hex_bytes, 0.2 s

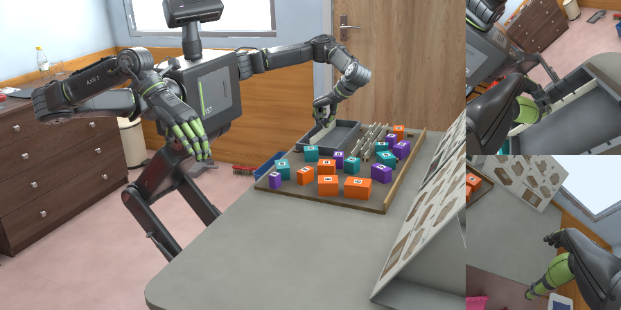R -145 407 964, 0 100 0, 80 0 -60, 96, tips 15 -12 123, 21 106 124, 4 106 125, -13 107 122, -28 104 102. L 263 592 1510, -8 100 3, 83 8 -55, 0, tips 16 -41 124, 24 -53 125, 9 -53 125, -10 -43 56, -22 -42 51. Camera 658, -4 41 91, 100 10 0

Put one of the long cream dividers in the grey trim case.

7FB7FD8018008008000008008008008008008008008008008008008008008008007FA802865800800800FFF800800800800800800800800800800800800800800800
